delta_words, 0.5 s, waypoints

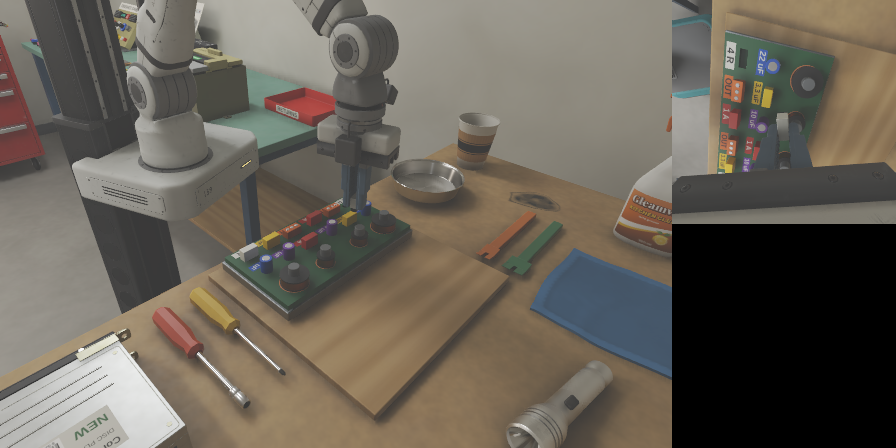R 38 339 581, 0 100 -1, 90 0 -44, 11. Camera 443, 1 55 83, 100 -2 0

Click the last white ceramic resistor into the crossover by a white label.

R left 12 down 23 away 88 cw 16 close 11
